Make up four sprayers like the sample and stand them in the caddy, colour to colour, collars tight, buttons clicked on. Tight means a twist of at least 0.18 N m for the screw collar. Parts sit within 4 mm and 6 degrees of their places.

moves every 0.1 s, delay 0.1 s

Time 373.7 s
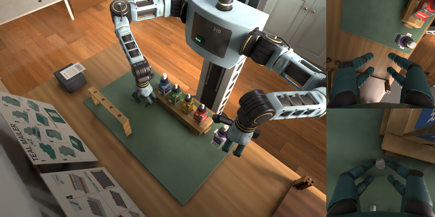C557 R478709400501600501587500450032t518476631i519524631m481524631r481476631e453632469 L559659318500600500542500591030t519524631i519477631m481477631r481523631e630623342

Rt500506500i500494500m500494500r500505500
Rt500512500i500488500m500488500r500511500
Rt500512500i500488500m500488500r500511500
Rt500501500i500498500m500498500r500502500
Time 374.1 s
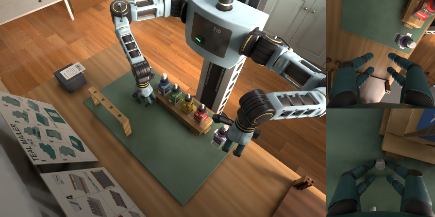C557 R478709400501600501587500450018t518484631i519518631m481517631r481482631e453632469 L559659318500600500542500591030t519524631i519477631m481477631r481523631e630623342

Rt500502498i500494497m500496498r500504498
Rt500506497i500489495m500492496r500508497
Rt500508497i500487495m500489496r500510496
Rt500509497m500491496r500509497
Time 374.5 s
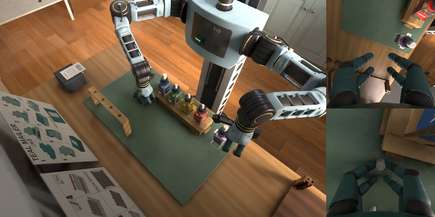C557 R478709400501600501587500450015t518484631i519516630m481510629r481489629e453632469 L559659318500600500542500591030t519524631i519477631m481477631r481523631e630623342

Ri500488496
Rm500497499
hold
hold
